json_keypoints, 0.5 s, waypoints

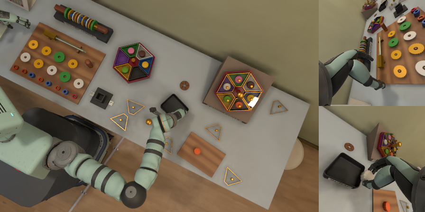R 478 -540 114, 0 -1 -100, 83 -56 0, 29, tips 13 19 105, 20 61 105, 5 60 105. L 511 335 148, 0 0 -100, -55 84 0, 68, tips 13 1 104, 20 -79 105, 6 -80 105. Base. Camera 304 -505 1279, 15 5 -99, 46 -89 2
{"right": {"points": [478.3, -538.9, 234.3, 458.0, -525.9, 114.2, 498.7, -553.7, 114.4], "thumb": [13.1, 18.7, 104.8], "index": [19.8, 60.7, 105.1], "middle": [5.2, 60.4, 105.4]}, "left": {"points": [510.1, 334.9, 268.2, 486.7, 371.9, 148.2, 534.4, 298.5, 148.2], "thumb": [12.6, 0.7, 104.3], "index": [20.2, -79.3, 105.0], "middle": [5.8, -79.6, 104.9]}, "base": [0.0, 0.0, 0.000]}

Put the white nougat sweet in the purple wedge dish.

{"right": {"points": [548.3, -355.2, 233.5, 532.6, -347.5, 113.5, 563.2, -362.8, 113.4], "thumb": [13.5, 26.2, 103.6], "index": [20.1, 57.5, 104.4], "middle": [5.2, 55.8, 103.6]}, "left": {"points": [510.3, 335.3, 268.0, 486.5, 372.4, 148.1, 534.5, 298.7, 148.0], "thumb": [12.6, -0.1, 104.3], "index": [20.2, -78.8, 105.0], "middle": [5.7, -79.8, 104.9]}, "base": [0.0, -0.1, 0.000]}
